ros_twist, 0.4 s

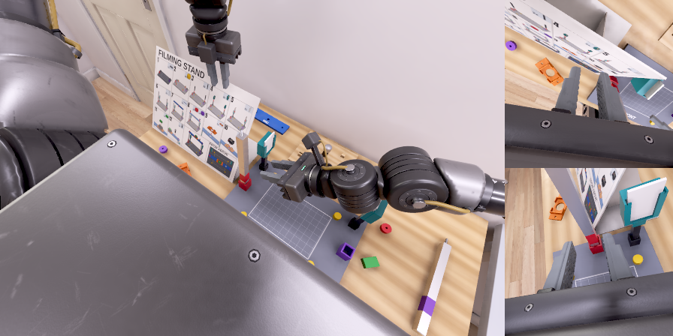R 347 161 178, 2 82 -57, 100 -7 -7, 34. L 437 389 278, 1 0 -100, 29 -96 0, 22. Base. Camera 105 41 633, 41 30 -86, 59 -81 0

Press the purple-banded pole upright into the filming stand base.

right_twist: {linear: {x: 0.024, y: -0.218, z: 0.102}, angular: {x: -0.40, y: 0.31, z: -0.35}}
right_gripper: {position: 0.034}
left_twist: {linear: {x: 0.000, y: 0.000, z: 0.000}, angular: {x: 0.00, y: 0.00, z: 0.00}}
left_gripper: {position: 0.022}
cmd_vel: {linear: {x: 0.000, y: 0.000}, angular: {z: 0.000}}
